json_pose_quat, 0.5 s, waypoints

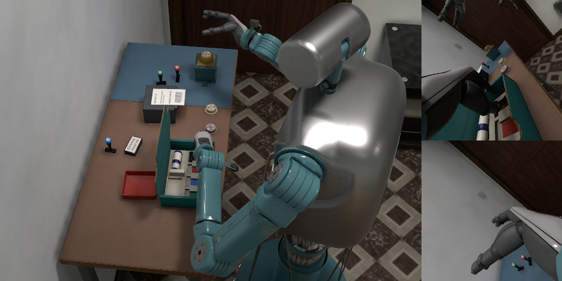R 504 -322 1174, 93 37 5, 37 -92 -14, 96, tips 15 -12 123, 21 106 124, 4 106 125. L 403 -30 896, 30 -18 -94, -46 83 -31, 10, tips 15 -28 124, 15 -66 126, 7 -42 72. Base. Camera -39 905 2213, 25 -58 -77, -92 -39 0
{"right": {"position": [0.504, -0.322, 1.174], "rotation": [0.186, -0.684, -0.083, -0.700], "gripper": 0.096, "thumb": [0.015, -0.012, 0.123], "index": [0.021, 0.106, 0.124], "middle": [0.004, 0.106, 0.125]}, "left": {"position": [0.403, -0.030, 0.896], "rotation": [0.123, -0.258, 0.950, -0.130], "gripper": 0.010, "thumb": [0.015, -0.028, 0.124], "index": [0.015, -0.066, 0.126], "middle": [0.007, -0.042, 0.072]}, "base": [0.000, 0.000, 0.000]}

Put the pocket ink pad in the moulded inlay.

{"left": {"position": [0.397, -0.029, 0.938], "rotation": [0.122, -0.258, 0.950, -0.129], "gripper": 0.011, "thumb": [0.015, -0.029, 0.124], "middle": [0.006, -0.044, 0.074]}}
